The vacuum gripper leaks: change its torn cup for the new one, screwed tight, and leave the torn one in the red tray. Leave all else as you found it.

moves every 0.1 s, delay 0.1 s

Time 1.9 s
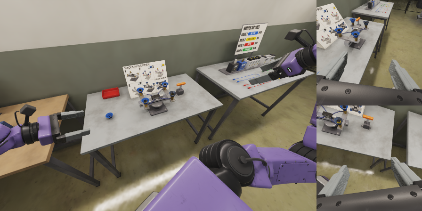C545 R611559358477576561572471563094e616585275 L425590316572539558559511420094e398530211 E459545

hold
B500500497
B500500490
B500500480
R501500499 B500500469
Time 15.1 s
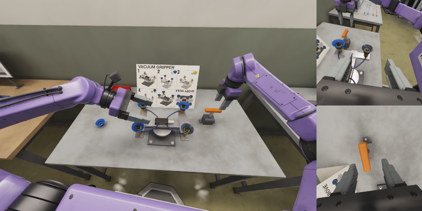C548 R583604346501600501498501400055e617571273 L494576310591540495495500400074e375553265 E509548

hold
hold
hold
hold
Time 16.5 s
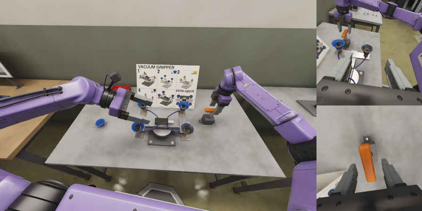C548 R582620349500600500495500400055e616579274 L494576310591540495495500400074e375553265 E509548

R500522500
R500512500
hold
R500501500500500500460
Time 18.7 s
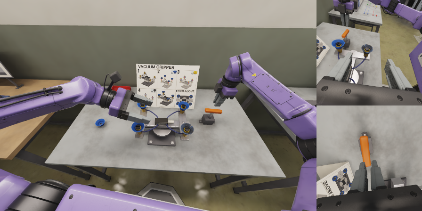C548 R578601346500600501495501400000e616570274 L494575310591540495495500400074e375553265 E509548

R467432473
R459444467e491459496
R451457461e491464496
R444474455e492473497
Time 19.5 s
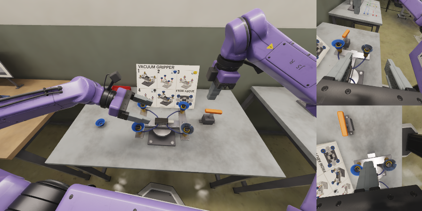C548 R553573326500600501495501400000e610551275 L494575311591540495495500400074e375553265 E509548

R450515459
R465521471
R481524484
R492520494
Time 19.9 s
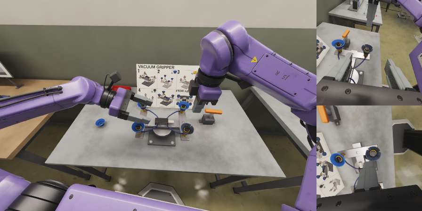C548 R535576311501600501495501400000e606553279 L494575311591540495495500400074e375553265 E509548

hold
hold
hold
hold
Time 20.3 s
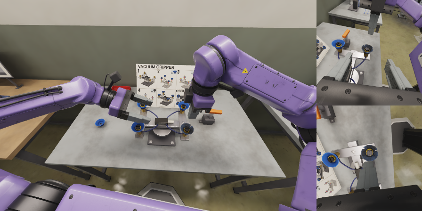C548 R532581309500600501495501400000e605556281 L494575310591540495495500400074e374553265 E509548

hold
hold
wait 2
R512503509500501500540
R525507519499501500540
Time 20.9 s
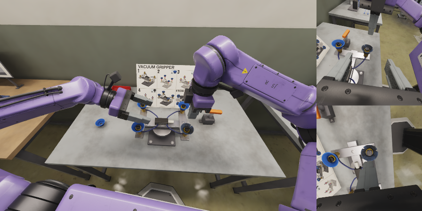C548 R532581309500600501495501400000e606556281 L494575310591540495495500400074e375553265 E509548

R541511532499502500540
R552514539499503500524
R557517543500503500500
R559520544500503500500
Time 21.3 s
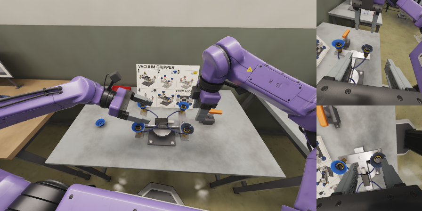C548 R542584317500600500493500400054e610557277 L494575310591540495495500400074e375553265 E509548

R558524544501503500500
R558527544
R557531544501503499500
R556534543500503499500
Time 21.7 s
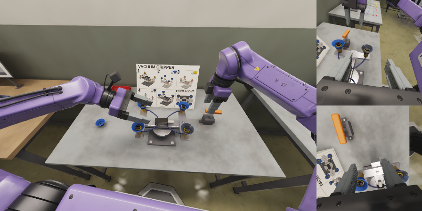C548 R560591331499600499490499400054e616560273 L494575310591540495495500400074e375553265 E509548

R553537541
R549539537500502500500
R536541527
R522539516
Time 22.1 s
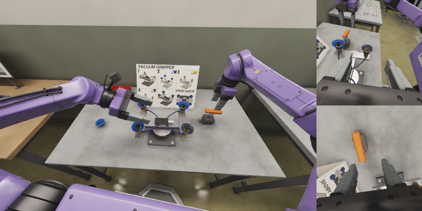C548 R577602344500600499488499401054e617564272 L494575310591540495495500400074e375553265 E509548

R509529507
hold
hold
R500501500
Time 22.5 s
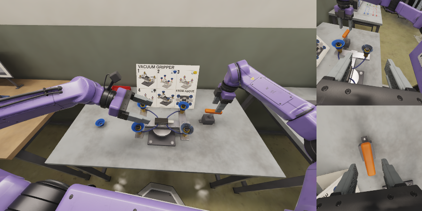C548 R582612348500600499487499401054e617569273 L494575310591540495495500400074e375553265 E509548

hold
hold
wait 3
R500511502
R499521504501500499500
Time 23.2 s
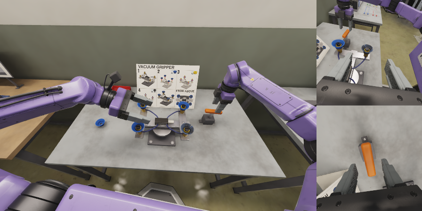C548 R582612348500600499487499401054e617569273 L494575310591540495495500400074e375553265 E509548

R499531505
R499534504
R500534502
R500531501
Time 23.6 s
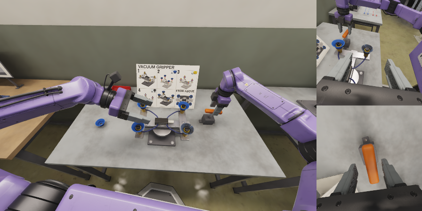C548 R582621349501600500487500401054e617572273 L494575310591540495495500400074e375553265 E509548

R500522500
hold
hold
R500501500500500500460
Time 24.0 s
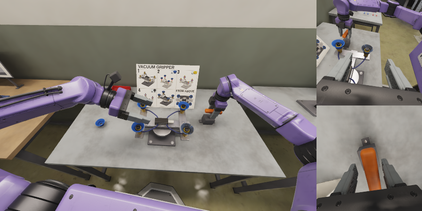C548 R582628349501600500487500401054e617576273 L494575310591540495495500400074e375553265 E509548

R500500500500500500460
R500500500500500500463
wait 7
R500486500
R500470499
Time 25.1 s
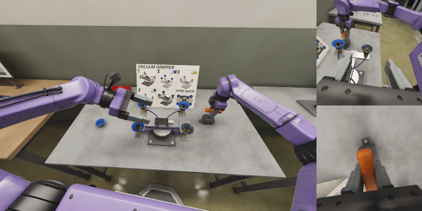C548 R582628349501600500487500401028e617576273 L494575310591540495495500400074e375553265 E509548

R498453498
R495442495e498476501
R488435491
R482430487500499500500
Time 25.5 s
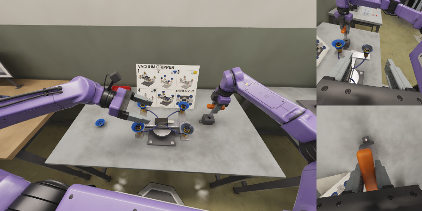C548 R582617349501600500487500401028e617571273 L494575310591540495495500400074e375553265 E509548

R478426483500498500500
R475425480
R472427477499498500500
R467431474499498500500
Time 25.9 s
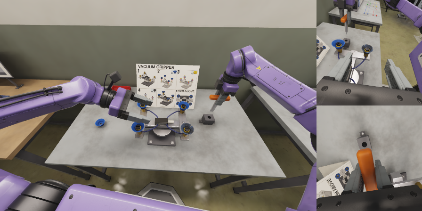C548 R576595344501600501488501401028e615561273 L494575310591540495495500400074e375553265 E509548

R459443468499498500500
R451456461499498500500
R443474455500497500500
R440488451
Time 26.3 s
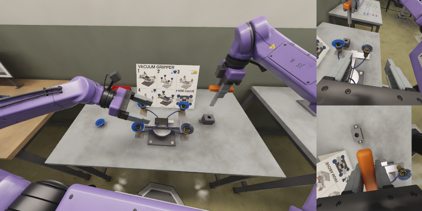C548 R564576335501600500490500400028e612550273 L494575310591540495495500400074e375553265 E509548

R437498449500497500500
R438504450499498501500
R442509453499498501500
R449514459e484517521
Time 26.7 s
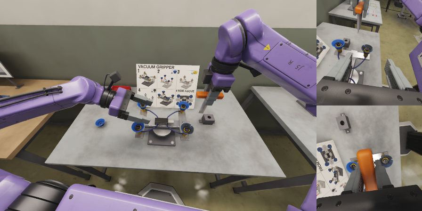C548 R546573320501600501493501400028e609549275 L494575310591540495495500400074e375553265 E509548

R465520471
R480524484
R492520494
R498512498
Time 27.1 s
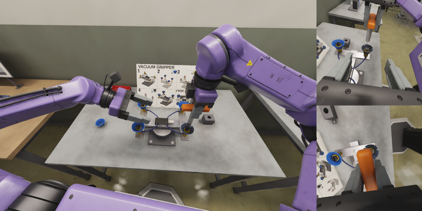C548 R533578310501600501494501400028e605554281 L494575311591540495495500400074e375553265 E509548

hold
R500501499500499500500
hold
hold
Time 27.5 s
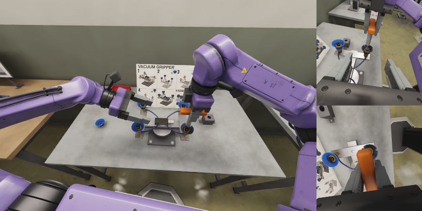C548 R532581309500600500494500400028e605557281 L494575310591540495495500400074e375553265 E509548

hold
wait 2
R501500499502490500500
R502501499503482500500
R502503499503482500500
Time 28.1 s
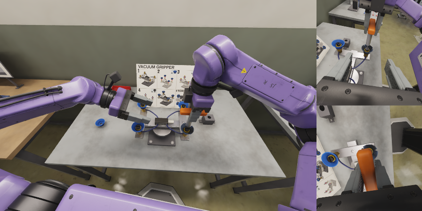C548 R532581309500600500496500400028e605557281 L494575310591540495495500400074e375553265 E509548

R502504499
R501506499501495500500
R500508500
hold
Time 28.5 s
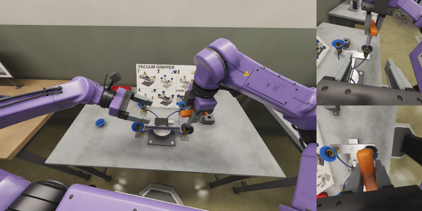C548 R533582309500600503512503401028e606557280 L494575310591540495495500400074e375553265 E509548

R500504500
hold
hold
hold
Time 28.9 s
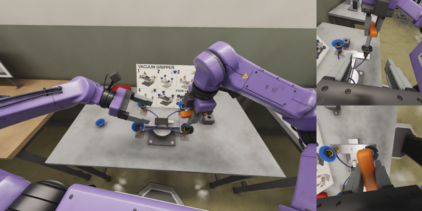C548 R533583309500600504513504401028e607558280 L494575311591540495495500400074e375553265 E509548

R500503500499475500500
R500503500499450500500
R500503500499429500500
R500503500500420500500
